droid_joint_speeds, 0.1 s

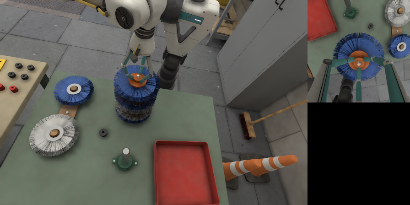R joints 119 52 -93 123 -69 95 16, 368 -145 289, 0 0 -100, -56 -83 0, 29, tips 0 -21 199, 18 11 199, -18 10 199. Torso joints 287. Base. Camera 785 -73 782, -54 3 -84, -22 96 17

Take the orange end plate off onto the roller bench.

[0.07, -0.02, 0.07, -0.06, 0.11, 0.09, -0.01, 0.92, 0.000, 0.000, 0.000, 0.000, 0.000, 0.000, 0.000, 0.000, 0.000, 0.000, 0.000, 0.000, 0.00]
